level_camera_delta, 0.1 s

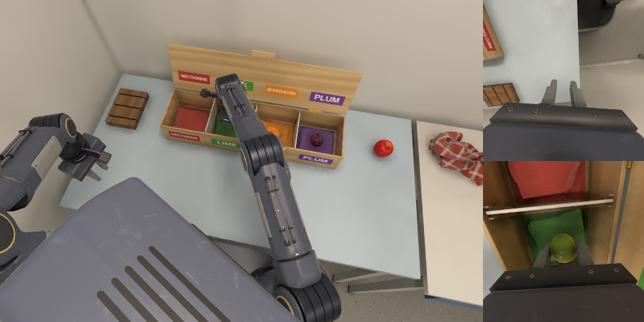R -43 932 621, -1 99 13, 20 -12 97, 46. L -404 761 329, 1 100 0, -39 0 -92, 26. Base. Camera 1003, 0 90 43, 100 0 0

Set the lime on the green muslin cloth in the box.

R500514500500500500497 L500500500 B500500500
